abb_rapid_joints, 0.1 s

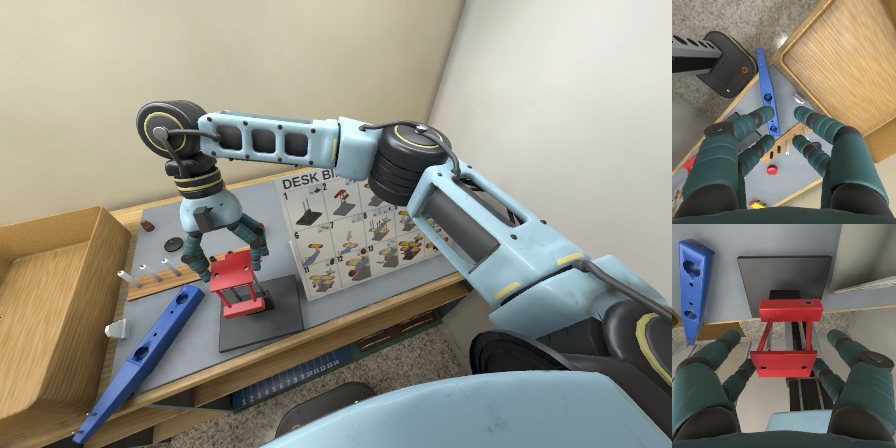R joints 90 2 -82 73 -71 103 -9, 388 70 210, -37 3 -93, -10 -99 1, 90, tips 19 -53 131, 19 53 131, -19 39 132, -19 -40 132. L joints 133 84 -108 119 -74 110 82, 361 360 287, 0 0 -100, 71 70 0, 19, tips 19 18 131, 19 -18 131, -19 -18 131, -19 18 131. Torso joints 729. Base. Head -21 50. Camera 125 -24 574, 59 -23 -77, -35 -94 0
T_ROB_R: MoveAbsJ [90.4,1.6,-81.5,73.4,-70.7,102.6,-8.5], vmax, fine, tool0;
T_ROB_R: g_MoveTo 89.6;
T_ROB_R: Set_thumb [19.0,-52.8,130.6];
T_ROB_R: Set_index [18.6,53.1,131.2];
T_ROB_R: Set_middle [-18.6,39.1,132.4];
T_ROB_R: Set_ring [-18.6,-39.6,132.5];
T_ROB_L: MoveAbsJ [133.2,84.4,-107.5,119.1,-73.6,109.9,81.7], vmax, fine, tool0;
T_ROB_L: g_MoveTo 19.1;
T_ROB_L: Set_thumb [18.6,17.8,130.9];
T_ROB_L: Set_index [18.6,-17.6,131.2];
T_ROB_L: Set_middle [-18.6,-18.1,131.2];
T_ROB_L: Set_ring [-18.6,17.7,131.2];
Set_torso [728.7];
Set_base [0.0,0.0,0.0];
Set_head [-20.7,50.4];

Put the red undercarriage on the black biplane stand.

T_ROB_R: MoveAbsJ [90.3,1.7,-81.6,73.4,-70.8,102.4,-8.5], vmax, fine, tool0;
T_ROB_R: g_MoveTo 90.0;
T_ROB_R: Set_thumb [18.9,-52.9,130.6];
T_ROB_R: Set_index [18.6,53.5,130.7];
T_ROB_R: Set_middle [-18.6,18.8,130.1];
T_ROB_R: Set_ring [-18.6,-19.2,130.3];
T_ROB_L: MoveAbsJ [133.2,84.5,-107.5,119.1,-73.6,109.9,81.6], vmax, fine, tool0;
T_ROB_L: Set_thumb [18.6,17.6,131.4];
T_ROB_L: Set_index [18.6,-17.9,131.3];
T_ROB_L: Set_middle [-18.6,-17.7,131.7];
T_ROB_L: Set_ring [-18.6,17.8,131.6];
Set_base [-0.1,0.3,0.0];
